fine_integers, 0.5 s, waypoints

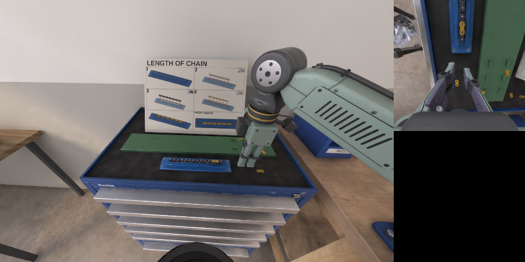R 504 -152 53, 4 0 -100, 100 -9 4, 18. Base. Head -1 37. Camera 243 -2 354, 80 -2 -60, -2 -100 0
50397,-15223,5312,22969,21041,484,1824,0,0,0,-202,6482

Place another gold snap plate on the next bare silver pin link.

49424,-20796,3165,22883,20823,637,1824,3,23,0,-209,6482
